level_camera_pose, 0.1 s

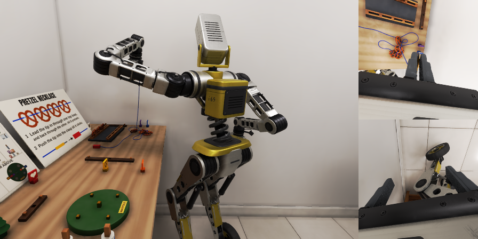R 398 548 1194, 2 100 1, 27 0 -96, 110. L -269 90 1168, -21 94 28, 8 -27 96, 7. Base. Camera 1208, 1 27 96, 100 -4 0
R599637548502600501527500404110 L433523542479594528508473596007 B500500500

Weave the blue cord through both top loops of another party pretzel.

L433515542475590534509467594000
